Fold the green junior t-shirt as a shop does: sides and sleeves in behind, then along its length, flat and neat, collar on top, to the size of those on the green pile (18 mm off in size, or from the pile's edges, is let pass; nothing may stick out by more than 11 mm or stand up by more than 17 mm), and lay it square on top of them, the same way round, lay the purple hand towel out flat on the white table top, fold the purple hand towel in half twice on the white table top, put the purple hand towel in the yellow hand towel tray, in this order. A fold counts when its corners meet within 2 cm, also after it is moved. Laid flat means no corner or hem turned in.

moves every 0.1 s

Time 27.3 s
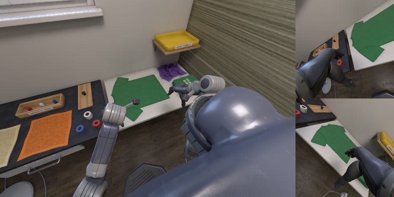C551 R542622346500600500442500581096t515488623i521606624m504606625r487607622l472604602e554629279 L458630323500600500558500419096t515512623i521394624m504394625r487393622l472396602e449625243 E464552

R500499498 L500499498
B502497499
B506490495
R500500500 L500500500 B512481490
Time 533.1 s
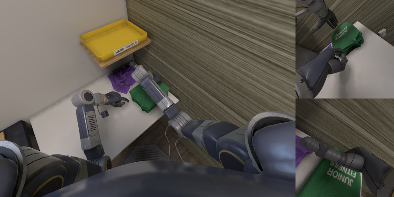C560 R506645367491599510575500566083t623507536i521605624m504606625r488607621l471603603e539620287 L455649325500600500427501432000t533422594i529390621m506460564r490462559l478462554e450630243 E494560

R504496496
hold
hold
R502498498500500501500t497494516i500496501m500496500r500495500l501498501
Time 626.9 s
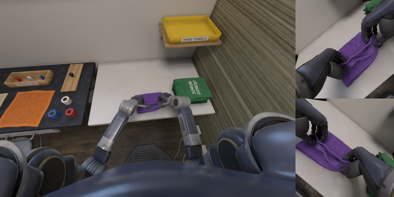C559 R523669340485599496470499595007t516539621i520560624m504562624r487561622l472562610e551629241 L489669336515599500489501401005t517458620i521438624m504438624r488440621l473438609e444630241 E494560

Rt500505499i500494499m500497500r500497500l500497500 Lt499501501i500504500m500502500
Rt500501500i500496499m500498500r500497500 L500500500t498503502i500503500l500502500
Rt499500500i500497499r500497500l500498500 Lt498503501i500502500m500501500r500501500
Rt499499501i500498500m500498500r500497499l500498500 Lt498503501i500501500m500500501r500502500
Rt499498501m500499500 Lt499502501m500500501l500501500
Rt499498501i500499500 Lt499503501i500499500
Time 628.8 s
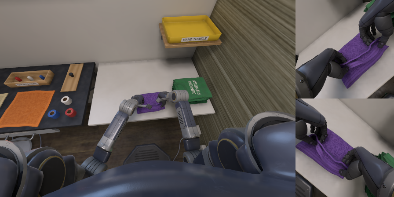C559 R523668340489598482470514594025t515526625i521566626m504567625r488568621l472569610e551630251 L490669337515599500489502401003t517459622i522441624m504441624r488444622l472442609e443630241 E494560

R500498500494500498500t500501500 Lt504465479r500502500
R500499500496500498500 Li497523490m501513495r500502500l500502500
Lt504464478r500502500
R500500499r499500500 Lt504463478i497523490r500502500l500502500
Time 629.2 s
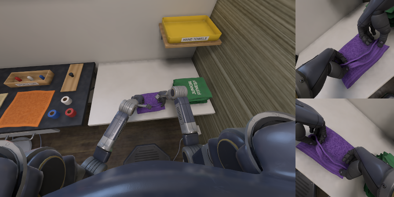C559 R523668340492597475471521593026t515527625i521568625m504568625r488570621l472569610e551630255 L490669337515599500489502401002t517460622i523442625m504442625r488446622l472445609e443630241 E494560

Rr499499500 Lm500513494r500502500
Ri500500501 Li496523489
Rm500500501r500498500 Lt504462477i497524489m501514494r500502500
Ri500499501 Ll500501500
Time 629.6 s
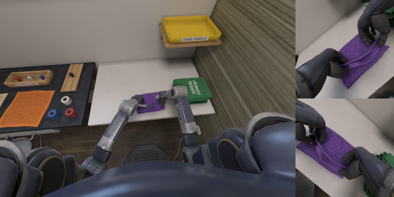C559 R523668340492597475470521593026t515527625i521568626m504568626r487568621l472569610e551630255 L490669337515599500489502401002t517460623i522442625m504443625r488447622l472446609e443630241 E494560

Ri500499500m500499501
Li498525489
Lt505461477r500501499
hold
Ri500499500m500500499 Lt505460476m500514493r500502500l500501500
R500500499501500500500t500506500i500494500m500493500r500495500l500494500 Li497526488
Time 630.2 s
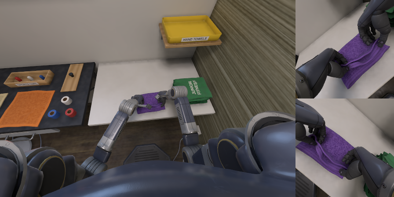C559 R523668340492597475470521593025t515527625i521567626m504567626r487567621l472569610e552630255 L490669337515599500489502401002t517460623i522442626m504443625r488448622l472447609e443630241 E494560

R500501499502500501500m500494500
R500501499503500501500i500493500l501494500 Lt505460475
R500501499504500501500t500505499i500493499m500494499r500495500l501493500 Lt505459475l501501500
R500501498504500502500t500505500i500493500m500494500l500494500
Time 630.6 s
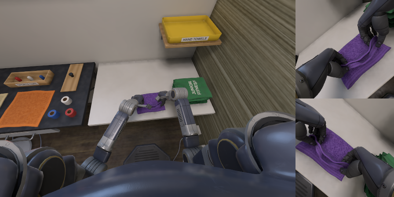C559 R523668340491597480470517594012t515532625i521560626m504561626r487562621l473562610e551630252 L490669337515599500489502401002t516460623i521442626m501444625r488450622l472448610e443630241 E494560

R501501498505500502500t500505500i500493500m500494500r500496500l500494499
R501501499505500502500t500505500i500494500m500494500r500495500l500494499
R500501501505500502500t500507499i500492499m500493499l500494500
R499501502505500501500t500505499i500492498m500493499r500495500 L499501500r500501499
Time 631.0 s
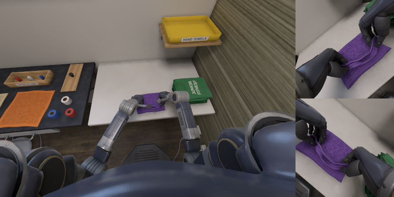C559 R523668340488598487469509595006t514533626i522554627m504555627r487556621l472554609e551629248 L490669337515599500489502401002t516460623i521442626m501444625r488450622l473449609e443630241 E494560

R499501503504500501500t501504499m500493499r500495500l500495500
R499501503503500501500t501508498i499495499m500497499r500494500 Lm503514494
Rt503527491i498487495m500493496r500494500 Lr500501500
Rt505543480i497478490m501490494
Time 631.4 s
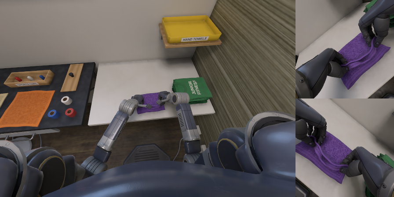C559 R523669342486599491469504595004t514532626i522551626m504552626r487549622l472549609e551629247 L490669337515599500489502401001t516460623i521442626m501444626r487450622l473449609e443630241 E494560

Rt508551471i496474486m501486492 Li498527487
Ri496474486
hold
Lr500501500
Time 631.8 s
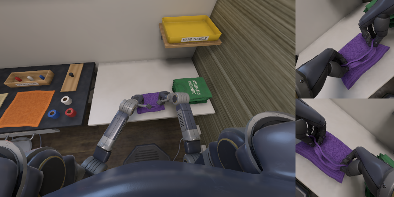C559 R523669342487599491469504595001t516535625i522551626m509552626r487547622l472549609e551629246 L490669337515599500489502401001t516460624i521443626m501445626r487450622l473449609e443630241 E494560

hold
Ri496473485
R499500499501500500500 L499500499
R499497499503500501500 L499498499501500499500
R499495500504500502500 L499496500503500499500
R499493500505500502500 L499493500504499500500l500501500
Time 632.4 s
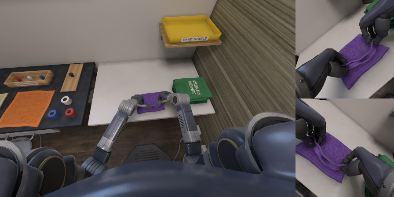C559 R523668342485599495469500595001t516535625i522551626m509552626r487547622l472549609e551629244 L490668337516599502489504401001t516460624i521442626m501445626r487451622l473449609e444630240 E494560

R500491500506500502500 L499492500505499500500m504514493
R500490500507500502500 L500491501505500499500
R500491500507500502500 L500491501505500499500
R500493500506500502500 L500492500504500500500
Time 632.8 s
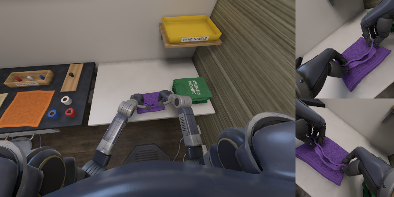C559 R523664343482598504470490595001t516536625i522552626m509553626r487547622l472549609e551629240 L489664338517598509490511401001t517460624i522442626m506445626r487451622l473450609e445629237 E494560

R500495500504500501500 L500494500503500500500
R500497499 L500497500
R500499499501500500500
hold
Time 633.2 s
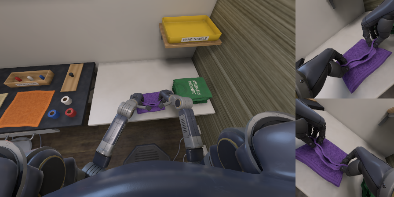C559 R523663343481598508470486594001t516536625i522552626m509553627r487547622l472549609e551628239 L489663338517598512489514402001t517460624i522442626m507445626r487451622l473450609e445629236 E494560

hold
R500497500501500501500 L500497500501500500500
R500495501502500501500 L500495501502500499500
R500493501503500501500 L500492501503500499500
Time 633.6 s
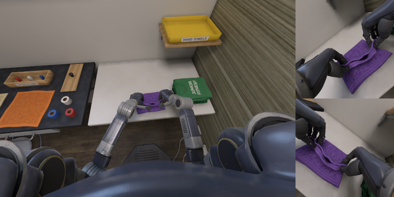C559 R523662343481598510470485594001t516536625i522552626m509553627r487547622l472549609e551628238 L489662339517598513489515402001t518460624i522442626m507445626r487451622l473450609e445629236 E494560

R500491501504500501500 L499491500504500500500
R500490501504500501500 L500491499505500500500
R500490500504500501500m496484491 L500491499504500499500
R500492499504500501500 L500491498504500499500
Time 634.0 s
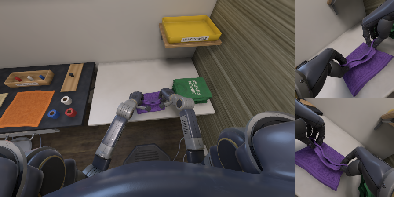C559 R523658344479597515470479593001t516536625i522552626m508553627r487547622l472549609e551628237 L489658339518597519490521403001t518459623i522442626m507445626r487451622l473450609e446629233 E494560

R500494498503500501500 L500494498503500500500
R501498497502500501500 L500498497503500500500
R501502497502500501500 L500501496503500500500
R500504496503500501500 L500505495503500500500
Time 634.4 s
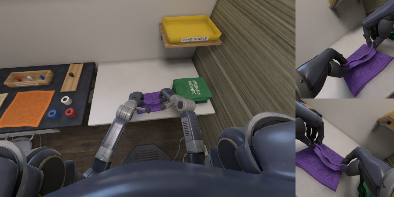C559 R523657344478596519471475592001t515536625i522552626m507553627r487547622l472549609e551627235 L489657338518596524490526404001t518459623i522442626m507445626r487451622l473450609e447629230 E494560

R500505495503500501500 L501506495503500499500
R501507494504500501500i496471485 L501507495504500499500
R501508494504500502500 L500507495504500500500
R500508494504500502500 L500508494504500500500
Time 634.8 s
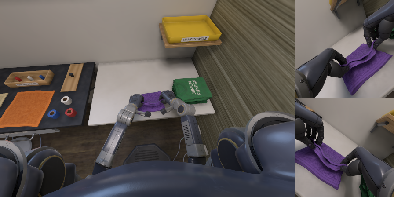C559 R523660342476594524471470591001t515536625i522552626m507553627r487547622l472549609e551626230 L490660337519594528490531405001t518459623i522441626m507444626r487451622l473450609e449628225 E494560

R500508494504500501500t507548472 L501508494504500499500
R501508494504500501500 L501508494504500499500
R501508494504500501500 L500508494504500500500
R501507495504500501500 L500508494504500500500
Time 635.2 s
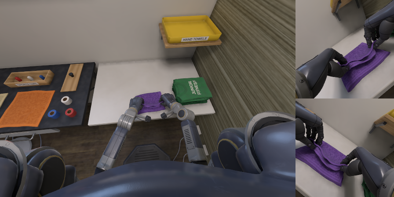C559 R524663340474592529472464589001t515537625i522552626m507553627r487547622l472549609e552624225 L490664335519592534490536407001t518459623i522441626m507444626r487451622l473450609e450626220 E494560

R501506496503500501500 L501506495504500499500
R500506496503500501500 L501505496
R501504497 L500504497502500500500
hold
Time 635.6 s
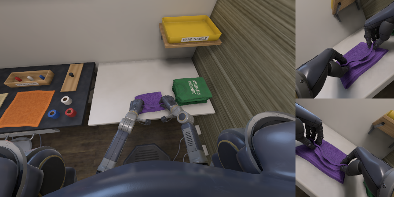C559 R524666339473590533472460587001t515537625i522553626m507553627r487547622l472549609e553623223 L490666334520590538490540409001t518459623i522441627m507444626r487451622l473450609e451625217 E494560

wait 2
L500500499
R499500499
hold
R499499499
R499499499
